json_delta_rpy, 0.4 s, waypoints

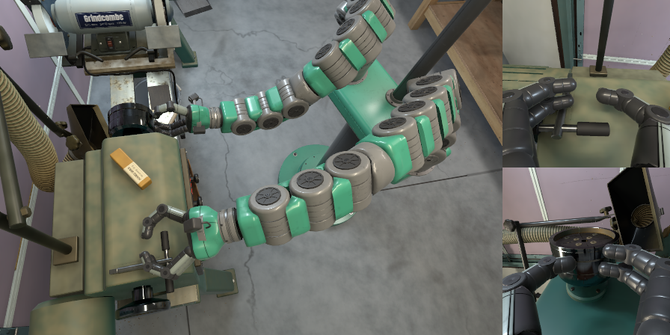R 850 -116 181, 96 -27 13, 12 -4 -99, 27, tips 0 -20 128, 12 27 133, -12 22 132. L 964 217 310, 93 -26 -26, -27 -96 0, 24, tips 0 20 129, 12 -19 131, -12 -22 132. Camera 897 375 897, -28 -33 -90, -88 46 10

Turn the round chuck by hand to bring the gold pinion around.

{"right": {"position": {"x": -4.5, "y": 0.0, "z": -8.0}, "rotation": {"roll": -2.3, "pitch": -9.1, "yaw": 0.5}, "grip": 0.10, "thumb": {"thumb_x": 0.0, "thumb_y": 7.0, "thumb_z": -3.0}, "index": {"index_x": 0.0, "index_y": -11.9, "index_z": -5.7}, "middle": {"middle_x": 0.0, "middle_y": -8.3, "middle_z": -4.1}}, "left": {"position": {"x": -22.2, "y": 11.4, "z": 15.0}, "rotation": {"roll": 9.7, "pitch": -1.7, "yaw": -3.5}, "grip": 0.18, "thumb": {"thumb_x": 0.0, "thumb_y": 0.4, "thumb_z": 0.3}, "index": {"index_x": 0.0, "index_y": 0.3, "index_z": 0.4}, "middle": {"middle_x": 0.0, "middle_y": 2.4, "middle_z": -1.8}}}
